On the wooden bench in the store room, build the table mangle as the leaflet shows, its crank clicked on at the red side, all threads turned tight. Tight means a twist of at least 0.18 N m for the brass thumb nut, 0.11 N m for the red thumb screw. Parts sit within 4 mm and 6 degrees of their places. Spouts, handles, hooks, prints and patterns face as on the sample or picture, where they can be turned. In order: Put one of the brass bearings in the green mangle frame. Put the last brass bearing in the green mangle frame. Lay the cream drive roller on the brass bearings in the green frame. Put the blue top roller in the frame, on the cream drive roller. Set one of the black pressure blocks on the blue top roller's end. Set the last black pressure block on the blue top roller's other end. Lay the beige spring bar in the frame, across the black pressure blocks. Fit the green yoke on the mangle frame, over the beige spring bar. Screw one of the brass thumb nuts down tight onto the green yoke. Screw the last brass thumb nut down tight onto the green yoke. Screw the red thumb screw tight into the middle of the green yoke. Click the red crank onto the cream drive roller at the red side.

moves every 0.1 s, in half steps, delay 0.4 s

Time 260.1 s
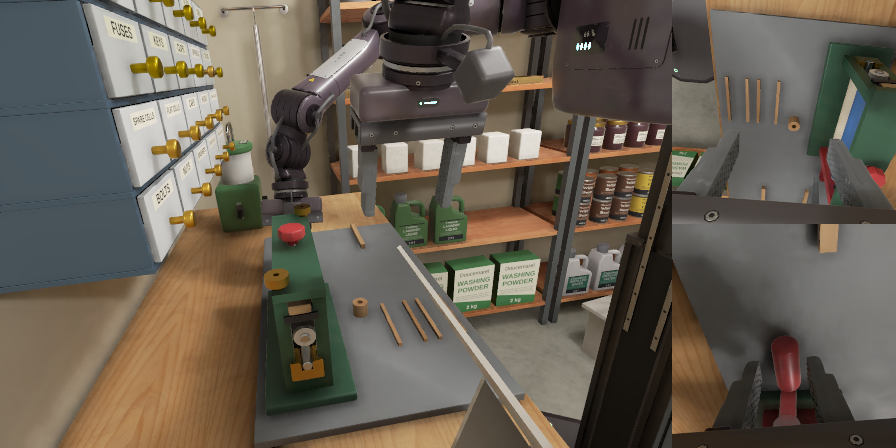C522 R477588406499594465599507516036e531485470 L518536343496597525401500484070e579462279

R482488498492500535500
R480488498494500536500
R482488498494500534500
R484486498494500534500
R486480499494500536500
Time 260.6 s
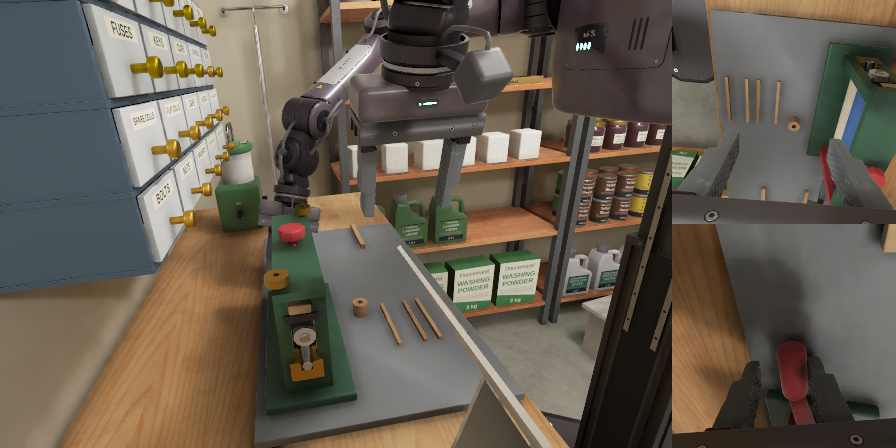C522 R470588404478590462594530515036e533486475 L518537343496597525401500484070e579462279

R490476499494500534500
R496474500495500526500
R498470500496500516500
R498474500497500508500
R500482498500500504500
